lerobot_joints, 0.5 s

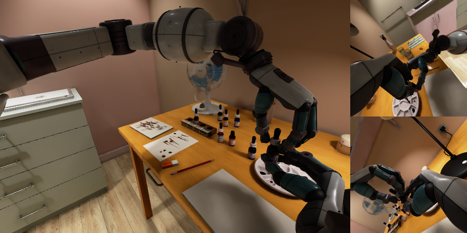R joints 30 15 3 127 59 -40 56, 671 -126 145, 34 94 -1, 94 -34 1, 19, tips 22 37 153, 34 77 154, 10 75 154. L joints 134 29 -98 104 103 -48 -9, 672 -116 193, 0 0 -100, -16 99 0, 21, tips 21 -36 153, 33 -77 155, 9 -78 154. Torso joints 317. Base. Camera 306 -256 410, 50 77 -40, 82 -57 -7
{"right_j1.pos": 30.5, "right_j2.pos": 15.1, "right_j3.pos": 2.8, "right_j4.pos": 126.8, "right_j5.pos": 59.1, "right_j6.pos": -40.2, "right_j7.pos": 55.7, "right_grip.pos": 16, "right_thumb_x.pos": 22.4, "right_thumb_y.pos": 36.9, "right_thumb_z.pos": 153.1, "right_index_x.pos": 33.6, "right_index_y.pos": 76.8, "right_index_z.pos": 154.2, "right_middle_x.pos": 9.7, "right_middle_y.pos": 75.4, "right_middle_z.pos": 153.9, "left_j1.pos": 134.1, "left_j2.pos": 29.3, "left_j3.pos": -98.2, "left_j4.pos": 104.4, "left_j5.pos": 103.3, "left_j6.pos": -48.0, "left_j7.pos": -9.4, "left_grip.pos": 17, "left_thumb_x.pos": 21.2, "left_thumb_y.pos": -36.5, "left_thumb_z.pos": 153.4, "left_index_x.pos": 33.4, "left_index_y.pos": -77.3, "left_index_z.pos": 154.9, "left_middle_x.pos": 8.9, "left_middle_y.pos": -78.0, "left_middle_z.pos": 154.3, "t1.pos": 317.2, "forward.pos": 0.0, "left.pos": 0.0, "turn_left.pos": 0.0}

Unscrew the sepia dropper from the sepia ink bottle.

{"right_j1.pos": 30.5, "right_j2.pos": 15.1, "right_j3.pos": 2.8, "right_j4.pos": 126.8, "right_j5.pos": 59.1, "right_j6.pos": -40.2, "right_j7.pos": 55.7, "right_grip.pos": 3, "right_thumb_x.pos": 24.5, "right_thumb_y.pos": 68.8, "right_thumb_z.pos": 142.0, "right_index_x.pos": 31.5, "right_index_y.pos": 63.6, "right_index_z.pos": 149.6, "right_middle_x.pos": 7.9, "right_middle_y.pos": 58.1, "right_middle_z.pos": 145.6, "left_j1.pos": 134.5, "left_j2.pos": 29.4, "left_j3.pos": -98.6, "left_j4.pos": 104.9, "left_j5.pos": 102.2, "left_j6.pos": -47.5, "left_j7.pos": -7.2, "left_grip.pos": 10, "left_thumb_x.pos": 21.2, "left_thumb_y.pos": -37.4, "left_thumb_z.pos": 153.5, "left_index_x.pos": 33.5, "left_index_y.pos": -66.0, "left_index_z.pos": 155.0, "left_middle_x.pos": 8.9, "left_middle_y.pos": -75.1, "left_middle_z.pos": 154.6, "t1.pos": 317.3, "forward.pos": 0.1, "left.pos": 0.1, "turn_left.pos": 0.0}
